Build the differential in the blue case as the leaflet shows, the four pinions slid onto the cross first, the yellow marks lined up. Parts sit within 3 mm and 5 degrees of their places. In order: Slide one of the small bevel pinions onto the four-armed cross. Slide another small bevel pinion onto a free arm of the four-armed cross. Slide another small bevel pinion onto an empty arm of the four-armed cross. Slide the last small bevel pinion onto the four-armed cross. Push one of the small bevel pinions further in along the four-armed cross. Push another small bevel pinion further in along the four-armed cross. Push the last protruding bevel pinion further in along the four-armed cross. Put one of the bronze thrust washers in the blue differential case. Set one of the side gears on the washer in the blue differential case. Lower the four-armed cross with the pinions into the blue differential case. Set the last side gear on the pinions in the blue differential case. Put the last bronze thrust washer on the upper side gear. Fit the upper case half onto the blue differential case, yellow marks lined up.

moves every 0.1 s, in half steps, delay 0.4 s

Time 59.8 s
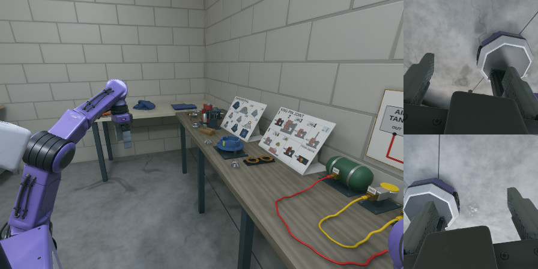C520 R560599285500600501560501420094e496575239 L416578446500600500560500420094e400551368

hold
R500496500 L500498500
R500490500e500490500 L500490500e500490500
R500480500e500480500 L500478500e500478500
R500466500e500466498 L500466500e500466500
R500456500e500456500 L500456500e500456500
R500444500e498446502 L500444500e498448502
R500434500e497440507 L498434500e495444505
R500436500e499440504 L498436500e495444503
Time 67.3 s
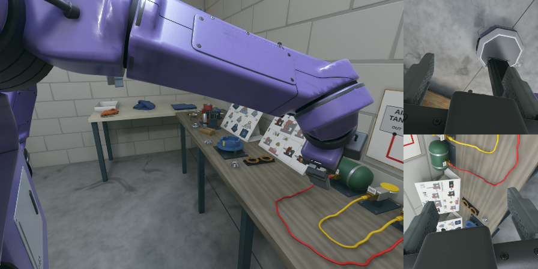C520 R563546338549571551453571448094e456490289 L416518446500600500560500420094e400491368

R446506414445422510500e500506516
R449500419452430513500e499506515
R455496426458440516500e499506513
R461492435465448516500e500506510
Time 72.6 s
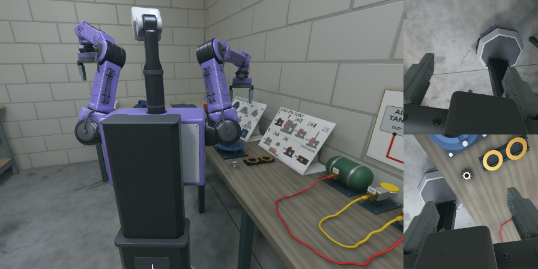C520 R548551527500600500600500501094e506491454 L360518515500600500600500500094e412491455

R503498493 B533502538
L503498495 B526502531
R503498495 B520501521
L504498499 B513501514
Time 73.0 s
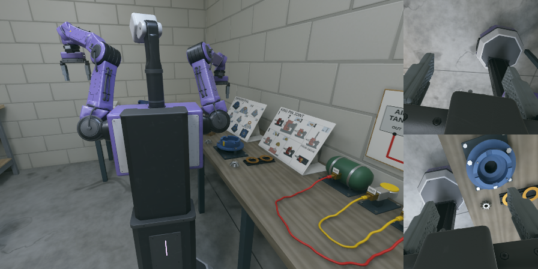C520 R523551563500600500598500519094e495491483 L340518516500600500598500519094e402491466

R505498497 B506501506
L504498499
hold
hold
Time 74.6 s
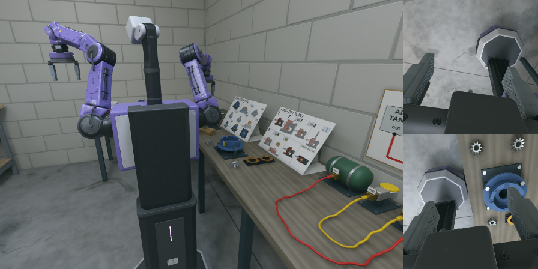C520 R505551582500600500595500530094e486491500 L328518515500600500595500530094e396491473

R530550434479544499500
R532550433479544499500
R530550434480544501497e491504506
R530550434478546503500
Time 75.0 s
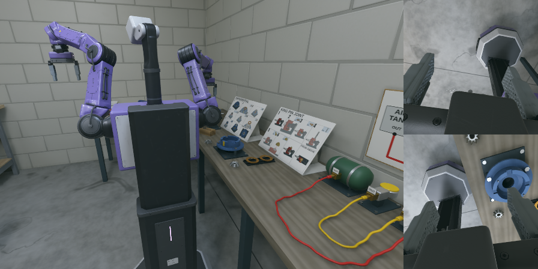C520 R508556575501600493599500516094e485491499 L328518515500600500595500530094e396491473

R528550434479546505500
R528550434479544505500
R528550434481544506500
R528550434481544506500
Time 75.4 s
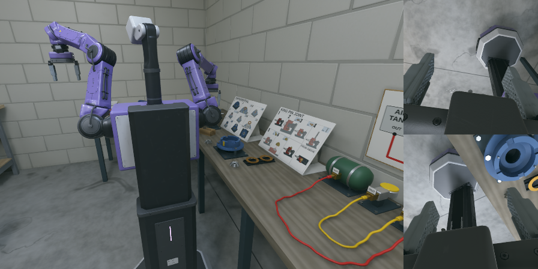C520 R514564564498598482600500490092e484491498 L328518515500600500595500530094e396491473

R526550435481544508500
R527550437482544510500e526502523
R525550437482544512500e530502526
R525548439482546512500e535502527
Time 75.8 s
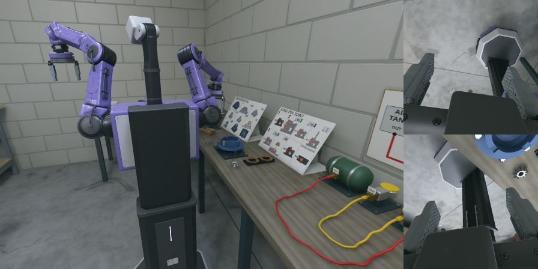C520 R519572554489595472594500465091e485491501 L328518515500600500595500530094e396491473

R525548439485546514500e540502530
R525548439485544514500e530510542
R525548439487544515497e531516548
R526548441487544515500
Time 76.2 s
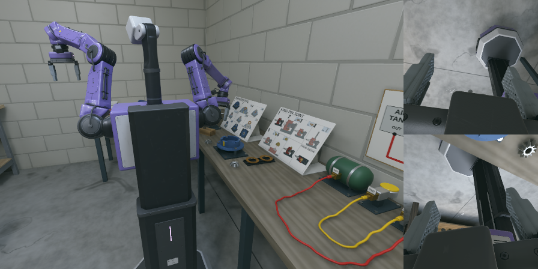C520 R523581543476591467582500442091e490491504 L328518515500600500595500530094e396492473

R526548443489544515500
R526548443489544517500
R526548441490544519500
R526548443492544518500
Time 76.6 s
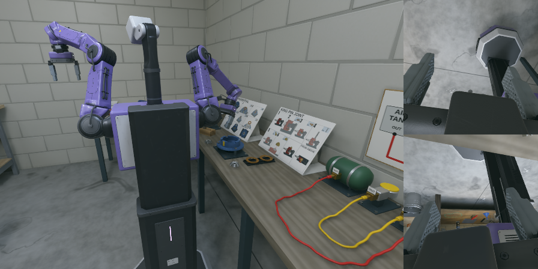C520 R527589533460585467564501423088e495492510 L328518515500600500595500530094e396491473

R524548445492544518500
R525548447494544518500
R527548447496544519497e604536515
R527548447496544519500
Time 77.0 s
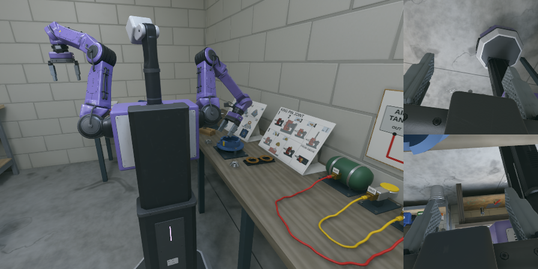C520 R532597524444579474542501409088e507495516 L328518515500600500595500530094e395491473

R529548446498544519500
R529548446498544519500e612556495
R527546449500544518500e603568501
R525540455502538516500e586566501
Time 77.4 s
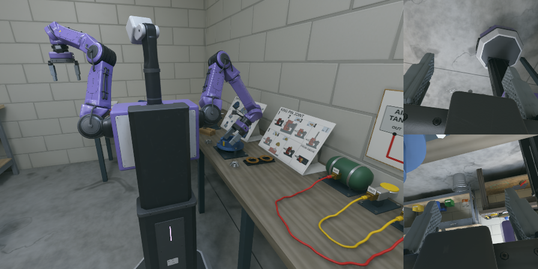C520 R536605515430571488517500402086e524499519 L328518515500600500595500530094e395491473

R521532467501530512500
R514520478
R506510488501508504500
hold
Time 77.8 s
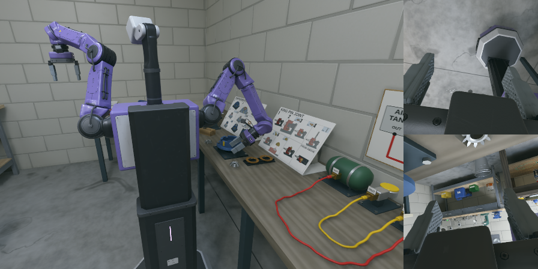C520 R541613506422562506492500400085e543508519 L328518515500600500595500530094e395491473

hold
hold
hold
R498510502500510498487
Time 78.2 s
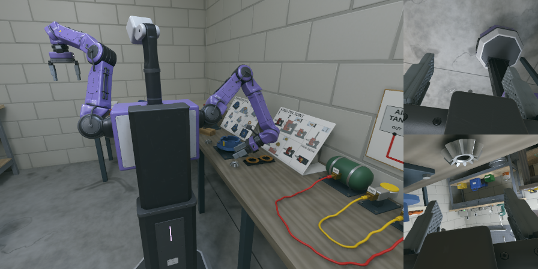C520 R544617501420557517479500402085e551515519 L328518515500600500595500530094e395491473

R497522505500522498500
R495536505500536500500e530528495
R495544505500542500500e534540498
R495548505498544500500e536544496
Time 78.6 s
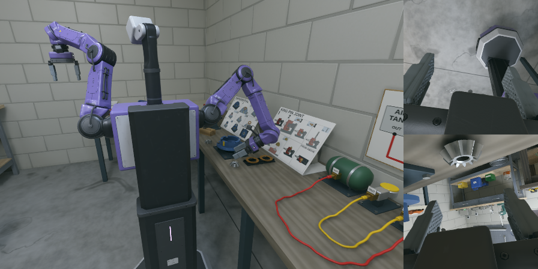C520 R544617501420557518478500402082e552515519 L328518515500600500595500530094e396491473

R497548505498540498500
R497546505500528498500
R498542502500518498500
R500536500
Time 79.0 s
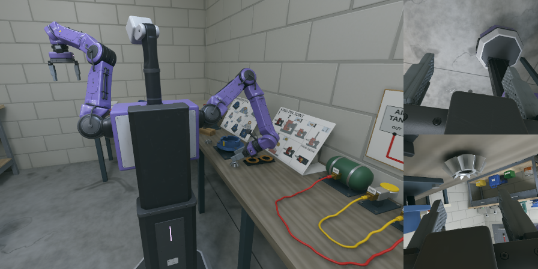C520 R543623502425557533460500408072e556519518 L328518515500600500595500530094e396491473

R500528500
R500516500500500500500
hold
hold
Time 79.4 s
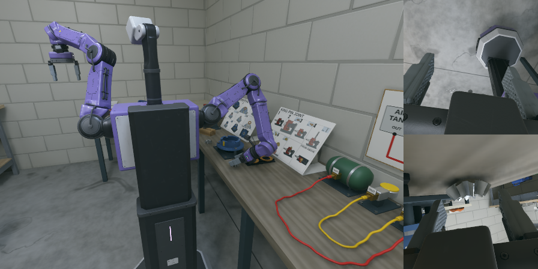C520 R543630503431558544446500416072e561525516 L328518515500600500595500530094e395492473

hold
R500500500500500500460
R500500500500500500460
R500500500500500500460
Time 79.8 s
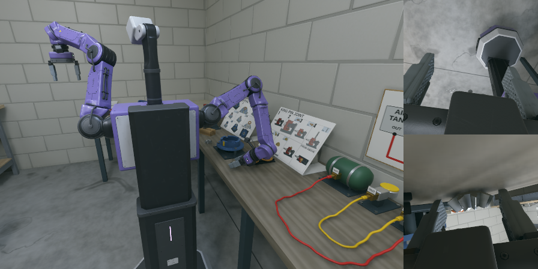C520 R543633503431558545445500416072e564528515 L328518515500600500595500530094e395492473

R500500500500500500490
R500500500500500500490
R500500500500500500490
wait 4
R500472500
R500440500
R500406500
R498386498
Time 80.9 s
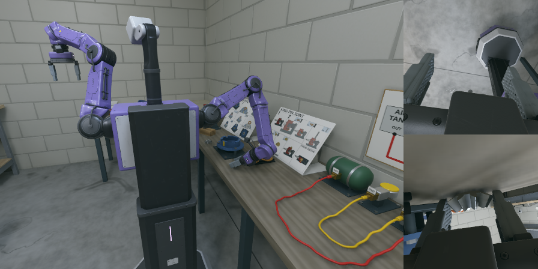C520 R543633503431558545445500416057e564528515 L328518515500600500595500530094e395492473

R498376498
R498370500e411416506
R500370500
R498370500
